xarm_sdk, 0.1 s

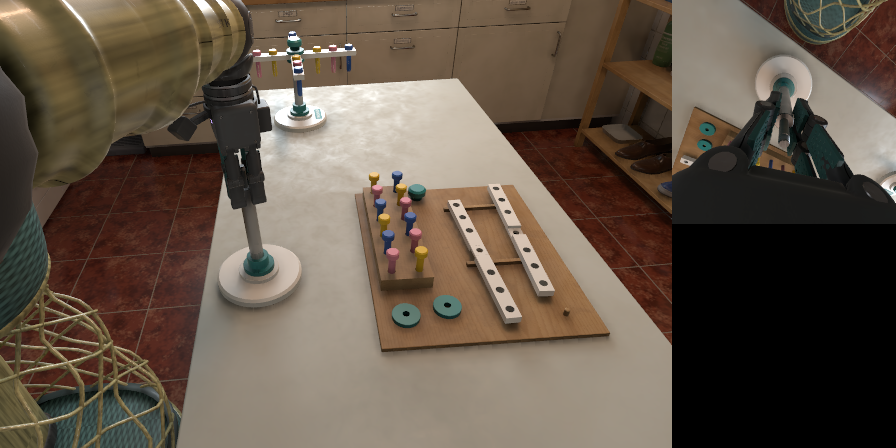R 538 -2 182, 0 1 -100, -26 97 1, 19. Base. Camera 624 -602 573, 6 78 -62, 99 -10 -2
arm.set_servo_cartesian([537.6, -2.1, 181.6, 179.7, 0.3, -164.8])
arm.set_gripper_position(141)
base.move(0.0, 0.0, 0.0)

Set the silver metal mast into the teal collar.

arm.set_servo_cartesian([537.8, -2.4, 177.4, 179.7, 0.3, -164.8])
arm.set_gripper_position(0)
